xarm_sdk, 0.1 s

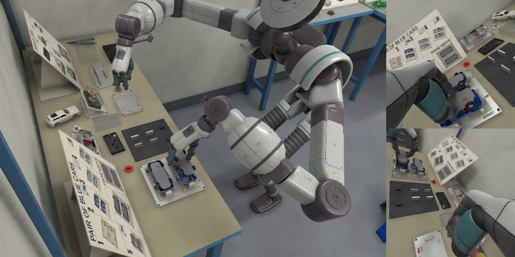R 760 -239 142, -1 0 -100, 70 71 0, 0, tips 30 55 100, 26 60 154, 8 55 93. L 686 197 97, 1 0 -100, -100 1 -1, 26, tips 21 -33 153, 30 -77 154, 5 -81 154. Base. Camera 1028 878 998, -35 -62 -70, -90 44 5
right.set_servo_cartesian([759.8, -239.0, 142.5, -179.8, -0.3, 135.4])
right.set_gripper_position(0)
right.move_thumb(30.0, 54.6, 99.7)
right.move_index(25.9, 60.2, 153.8)
right.move_middle(8.3, 54.6, 93.0)
left.set_servo_cartesian([686.4, 197.1, 96.6, -179.6, 0.0, -90.7])
left.set_gripper_position(185)
left.move_thumb(20.9, -33.2, 153.4)
left.move_index(29.5, -77.5, 154.2)
left.move_middle(5.4, -81.4, 154.5)
base.move(0.0, 0.0, 0.0)

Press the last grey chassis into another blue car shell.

right.set_servo_cartesian([759.8, -238.9, 142.7, -179.8, -0.3, 135.4])
right.move_thumb(30.6, 54.4, 100.5)
right.move_index(25.9, 59.0, 154.4)
right.move_middle(8.2, 54.4, 93.3)
left.set_servo_cartesian([686.4, 197.1, 91.6, -179.7, 0.1, -90.6])
left.set_gripper_position(78)
left.move_thumb(22.0, -43.4, 151.3)
left.move_index(29.5, -72.3, 152.7)
left.move_middle(5.5, -77.1, 152.8)
base.move(-0.1, 0.1, 0.0)
